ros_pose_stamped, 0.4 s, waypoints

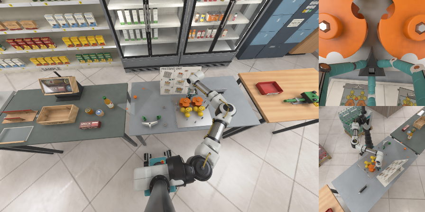R 677 -421 57, 1 0 -100, 52 85 0, 22, tips 0 -17 199, 15 9 199, -16 9 200. Base. Camera 69 -18 1012, 48 -6 -88, -12 -99 0
pose: {position: {x: 0.6774, y: -0.4207, z: 0.0574}, orientation: {x: 0.270, y: 0.963, z: -0.001, w: 0.004}}
gripper: {position: 0.0224}
thumb: {thumb_x: 0.0000, thumb_y: -0.0167, thumb_z: 0.1994}
index: {index_x: 0.0147, index_y: 0.0087, index_z: 0.1992}
middle: {middle_x: -0.0165, middle_y: 0.0093, middle_z: 0.1997}
base: {forward: 0.0000, left: 0.0000, turn_left: 0.000}

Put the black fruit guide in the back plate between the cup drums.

pose: {position: {x: 0.6773, y: -0.4200, z: 0.0685}, orientation: {x: 0.274, y: 0.962, z: -0.001, w: 0.000}}
gripper: {position: 0.0310}
thumb: {thumb_x: 0.0000, thumb_y: -0.0226, thumb_z: 0.1996}
index: {index_x: 0.0199, index_y: 0.0116, index_z: 0.1995}
middle: {middle_x: -0.0212, middle_y: 0.0118, middle_z: 0.2000}
base: {forward: -0.0001, left: 0.0000, turn_left: 0.000}
